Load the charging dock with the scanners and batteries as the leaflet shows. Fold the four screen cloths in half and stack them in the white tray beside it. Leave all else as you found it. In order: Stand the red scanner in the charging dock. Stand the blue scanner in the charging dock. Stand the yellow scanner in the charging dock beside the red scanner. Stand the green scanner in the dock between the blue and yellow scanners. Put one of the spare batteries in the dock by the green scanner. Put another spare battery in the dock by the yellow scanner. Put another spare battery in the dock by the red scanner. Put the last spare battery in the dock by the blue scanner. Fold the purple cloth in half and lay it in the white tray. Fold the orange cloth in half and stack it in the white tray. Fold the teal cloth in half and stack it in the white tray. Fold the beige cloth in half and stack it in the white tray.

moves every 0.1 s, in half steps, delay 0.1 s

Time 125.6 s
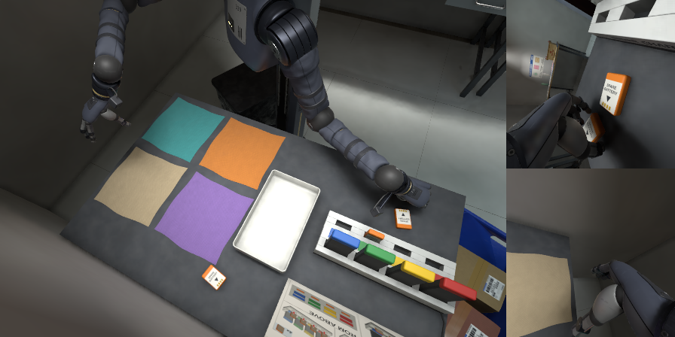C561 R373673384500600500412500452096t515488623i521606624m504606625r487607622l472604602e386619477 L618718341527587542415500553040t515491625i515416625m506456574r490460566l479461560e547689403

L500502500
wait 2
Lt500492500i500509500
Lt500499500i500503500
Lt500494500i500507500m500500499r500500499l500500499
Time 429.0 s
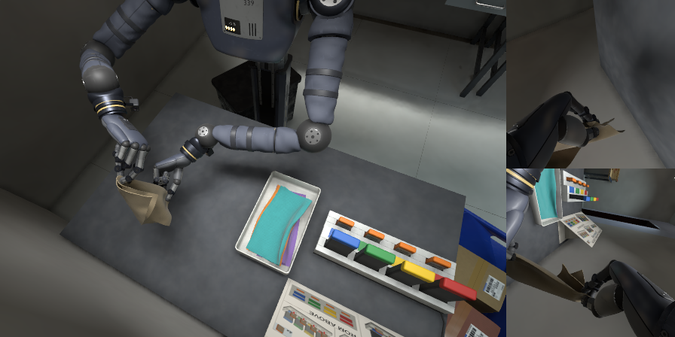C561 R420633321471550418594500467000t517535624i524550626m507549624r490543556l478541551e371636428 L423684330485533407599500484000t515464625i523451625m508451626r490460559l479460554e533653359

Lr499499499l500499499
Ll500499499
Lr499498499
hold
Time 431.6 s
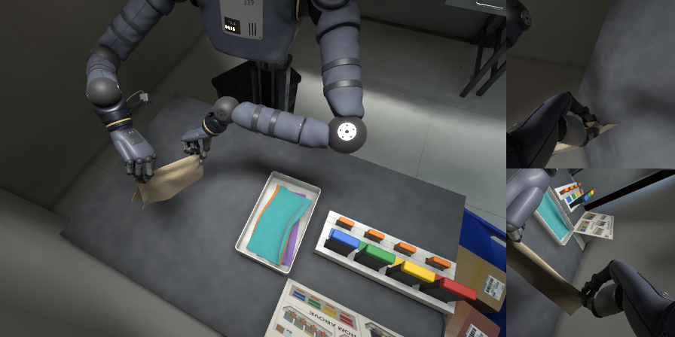C561 R419655332476586456583495445000t517535624i524550626m507549624r490543556l478542551e374640429 L446685364483586451587490452000t515464625i523451625m508451626r490458556l478458551e548635347

R496526511516508491500 L518484526526512487500
R496528511516510491500 L516482525526512487500
R498528512517510489500 L513480526526512487500e496466486
R499528511517508489500 L513480523525510488500
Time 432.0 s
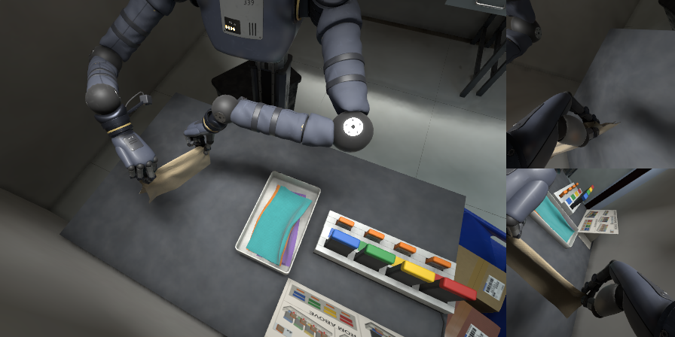C561 R419661335480593469579496439000t517535624i524550626m507549624r490543556l478541551e374642430 L450682371487594470582493443000t515464625i523451625m508451626r490458556l478458551e549628345

R498526512516508491500 L510478519525510488500
R498526512516508491500 L508478518526512487500
R497524510516508491500 L505478516525512488500
R498522508514506492500 L505482512521508491500
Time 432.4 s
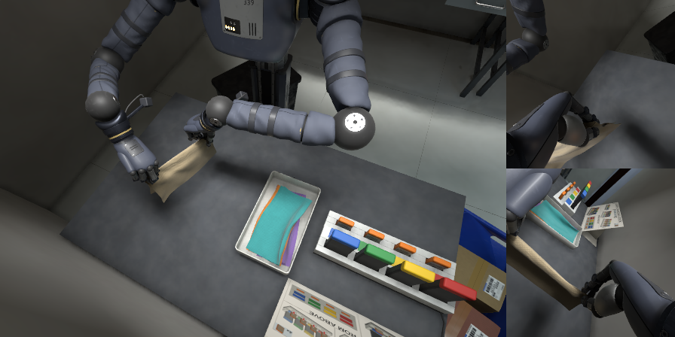C561 R418668338486597482575498434000t517535624i524550626m507549624r490543556l478541551e375643430 L452678376494599488576497435000t515464625i523451625m508451626r490458556l478458551e548624343

R498518508510506494500m498493497 L502486508515506492500
R499512506506504497500 L502490505510504494500
hold
hold
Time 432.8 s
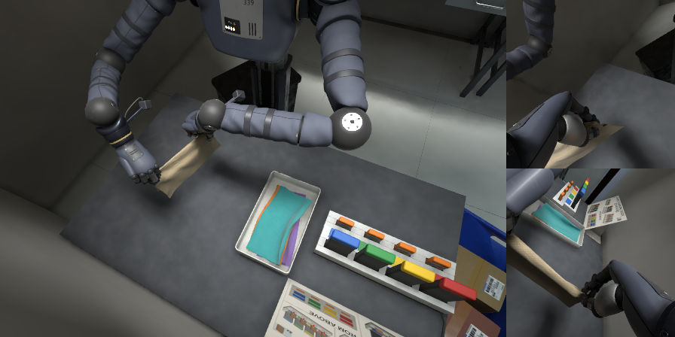C561 R418672340490599490572500431000t516534624i524550625m506549625r490543556l478542551e376644430 L453675378499600500573500431000t515464625i523451625m508451626r490458556l478458551e546623343

R500500500500500500500m500493496 L502500501
hold
hold
Ri497490496
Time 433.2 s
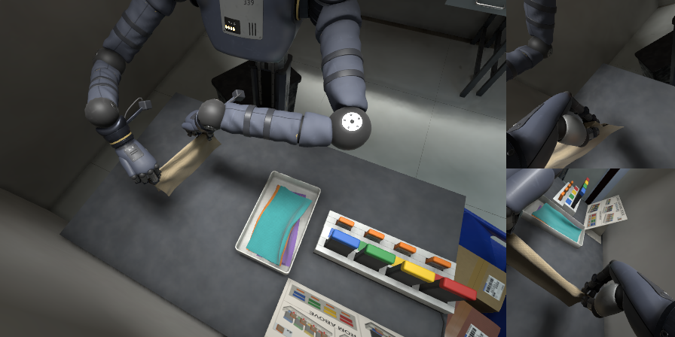C561 R418672340490599490572500431000t516534624i524550625m506549625r490543556l478541551e376644430 L453674378500600500573500431000t515464625i523451625m508451626r490458556l478458551e546623343

hold
hold
Rt500519493
hold
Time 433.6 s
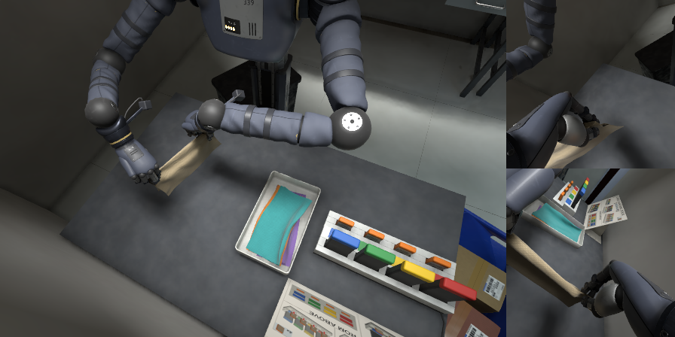C561 R418672340490599490572500431000t517534625i525549625m507549625r490543556l478542551e376644430 L453674378500600500573500431000t515464625i523451625m508451626r490458556l478458551e546623343

hold
hold
hold
hold
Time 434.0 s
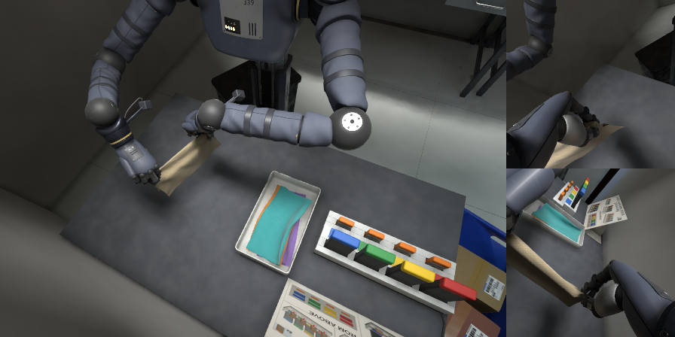C561 R418672340490599490572500431000t517534625i525549625m507549625r490543556l478542551e376644430 L453674378500600500573500431000t515464625i523451625m508451626r490458556l478458551e546623343

hold
hold
hold
hold
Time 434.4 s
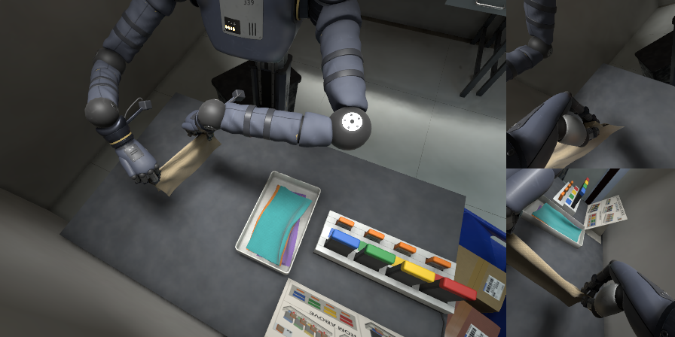C561 R418672340490599490572500431000t517534625i525549625m507549625r490543556l478541551e376644430 L453674378500600500573500431000t515464625i523451625m508451626r490458556l478458551e546623343

B500500505
B500500518
R503500499 B500500536
B500500552
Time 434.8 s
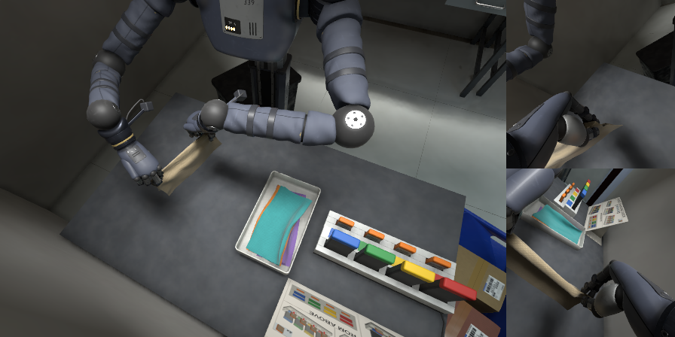C561 R422672338491599490574500433000t517534625i525549625m507549625r490543556l478541551e376644428 L455674377500600500575500434000t515464625i523451625m508451626r490458556l478458551e548623344

R506500497 L505500498 B500500562
B500500565
B500500561
B500500551
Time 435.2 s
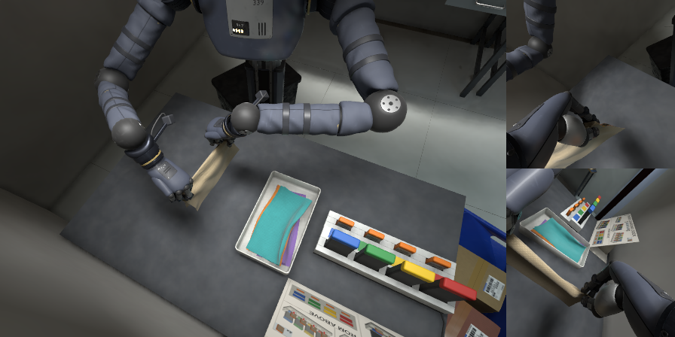C561 R446672326492599489585500448000t517534625i525549625m507549625r490543556l478542551e383644408 L471674371500600500586500448000t515464625i523451625m508451626r490458556l478458551e567623354

B500500536
B500500518
R496500500
R495500502
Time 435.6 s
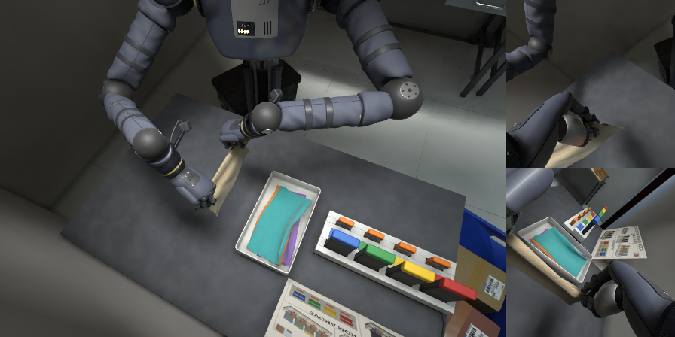C561 R458672322493599488590501456000t517534625i525549625m507549625r490543556l478542551e390644395 L479674369499600500590501456000t515464625i523451625m508451626r490458556l478458551e578623363

L497500501
hold
hold
hold
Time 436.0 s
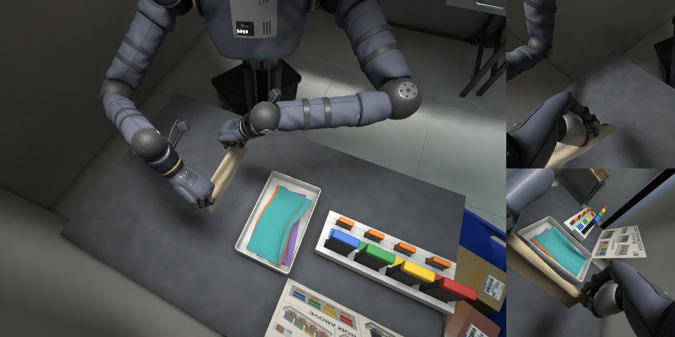C561 R457672322494599488589500455000t517534625i525549625m507549625r490543556l478541551e389644396 L479674369500600500590500456000t515464625i523451625m508451626r490458556l478458551e578623363

hold
hold
hold
hold
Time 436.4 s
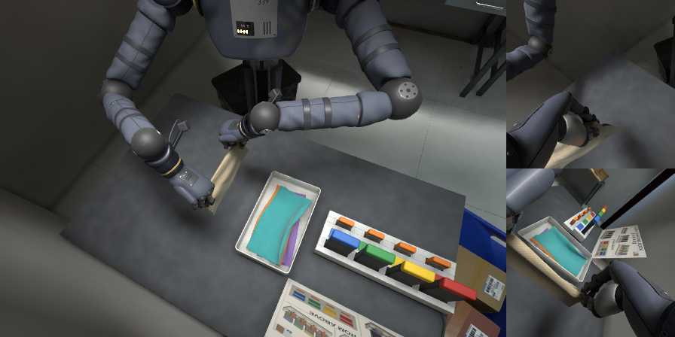C561 R457672322494599488589500455000t517534624i525549625m507549625r490543556l478541551e389644396 L479674369500600500590500456000t515464625i523451625m508451626r490458556l478458551e578623363

hold
hold
hold
hold
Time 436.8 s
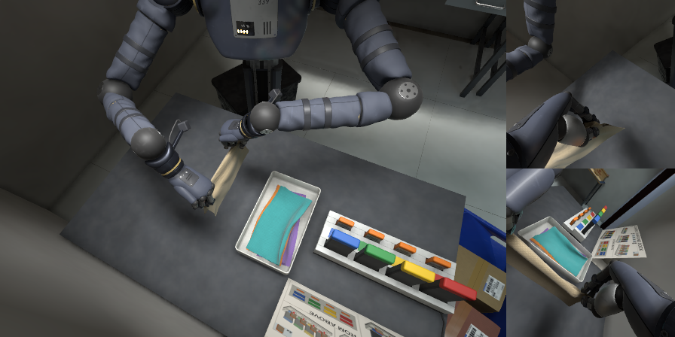C561 R457672322494599488589500455000t517534624i525549625m507549625r490543556l478541551e389644396 L479674369500600500590500456000t515464625i523451625m508451626r490458556l478458551e578623363

hold
hold
hold
hold
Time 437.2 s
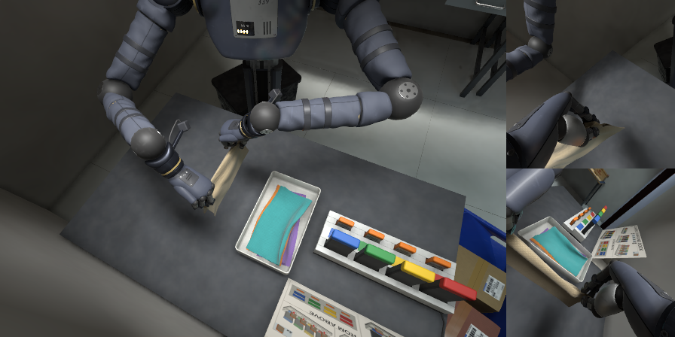C561 R457672322494599488589500455000t517534625i525549625m507549625r490543556l478541551e389644396 L479674369500600500590500456000t515464625i523451625m508451626r490458556l478458551e578623363

R506508494 L505508496
R513516489497500501500 L509518491
R520524484496500503500 L514526487
R524528481496500503500 L518530485
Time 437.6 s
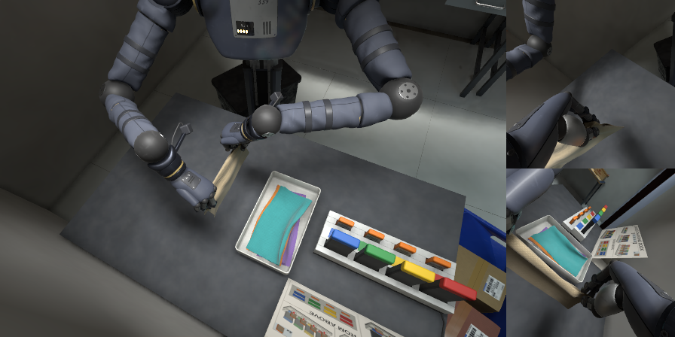C561 R458674320493599487589500455000t517534625i525549625m507549625r490543556l478541551e391645395 L480677368500600500590500456000t515464625i523451625m508451626r490458556l478458551e578624363

R525528479496500503500 L520530484500502500500
R527526480495500502500 L520528484
R527524480495500502500 L520528484
R528524479495500502500 L523528483
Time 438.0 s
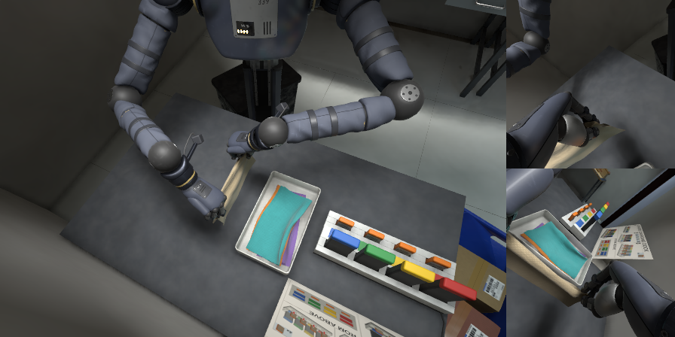C561 R464680316492598484589500455000t517534625i525549625m507549625r490543556l478541551e396647392 L484683364500600500589500455000t515464625i523451625m508451626r490458556l478458551e581627365

R529524480495500502500 L524526481
R531524481495500502500 L526526482
R532522479495500502500 L525524484
R532518479495500502500 L526522482
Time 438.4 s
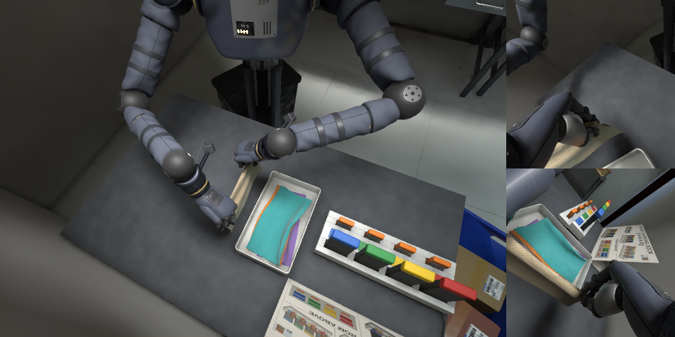C561 R470685312490598481589500455000t517534625i525549625m507549625r490543556l478541551e402650390 L489689360500600500589500455000t515464625i523451625m508451626r490458556l478458551e584629367

R532516479495500502500 L528520481
R533518481495500502500 L530518482
R533518481495500502500 L530518482
R533520481496500503500 L530518482
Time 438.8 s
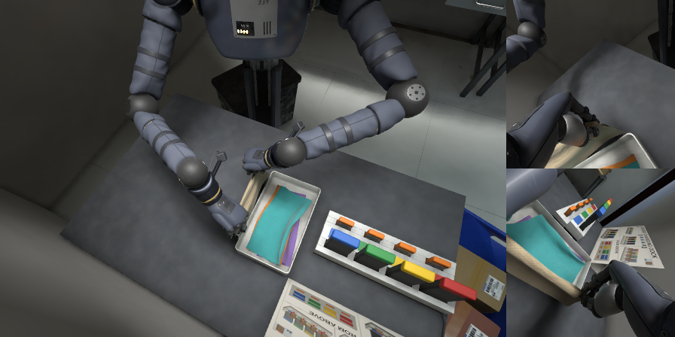C561 R477689307489597478589500455000t517534624i525549625m507549625r490543556l478541551e409651387 L495693356500600500589500455000t515464625i523451625m508451626r490458556l478458551e587631370

R533520481 L529520484e512498507
R534522484 L530522487
R531524485 L530524487
R531526485 L527524488
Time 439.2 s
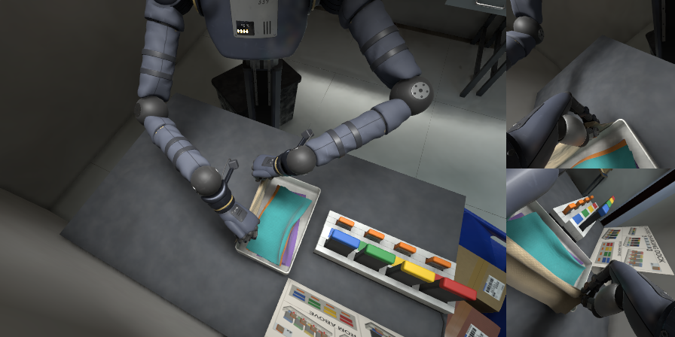C561 R484694303488597477589500455000t517534624i525549625m507549625r490543556l478541551e416651384 L501698353500600500590500455000t515464625i523451625m508451626r490458556l478458551e590631371

R531526485 L526524487
R531524485 L527526488
R531526485 L527526488
R529526484 L527524488
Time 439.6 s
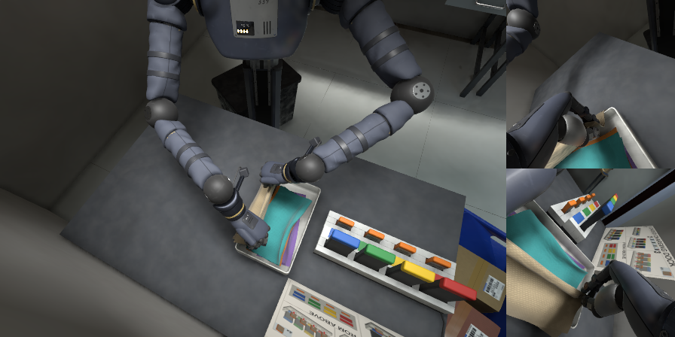C561 R490699301488597477589500455000t517534624i525549625m507549625r490543556l478541551e424652382 L506703350500600500589500455000t515464625i523451625m508451626r490458556l478458551e592633374

R529526484 L528522486
R529524484 L528522486
R530526487 L528524486
R530528487 L530524487
